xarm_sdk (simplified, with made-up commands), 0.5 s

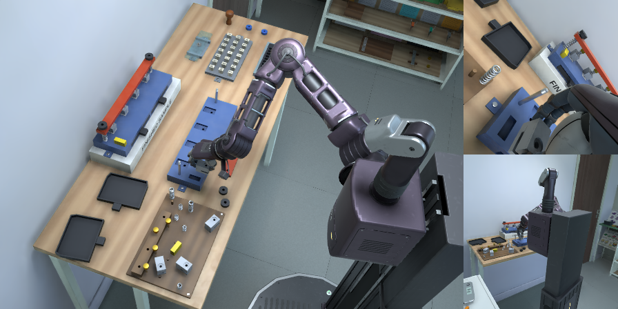R 476 -214 88, -4 -17 -99, 98 -22 0, 34, tips 13 16 104, 20 62 105, 5 62 105, -8 35 48, -18 34 43. Base. Camera 381 614 1284, 1 -59 -80, -99 -13 8
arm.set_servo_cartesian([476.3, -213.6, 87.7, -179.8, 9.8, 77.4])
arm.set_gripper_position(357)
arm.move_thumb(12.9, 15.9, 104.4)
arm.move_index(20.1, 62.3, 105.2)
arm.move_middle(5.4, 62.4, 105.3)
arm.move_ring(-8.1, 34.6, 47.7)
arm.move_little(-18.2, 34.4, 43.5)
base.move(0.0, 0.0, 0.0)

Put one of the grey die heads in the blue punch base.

arm.set_servo_cartesian([484.9, -341.9, 85.5, -179.9, 10.1, 77.8])
arm.set_gripper_position(201)
arm.move_thumb(15.0, 42.4, 96.2)
arm.move_index(18.7, 48.6, 102.0)
arm.move_middle(4.3, 48.7, 100.1)
arm.move_ring(-9.1, 35.6, 46.6)
arm.move_little(-18.2, 35.4, 42.5)
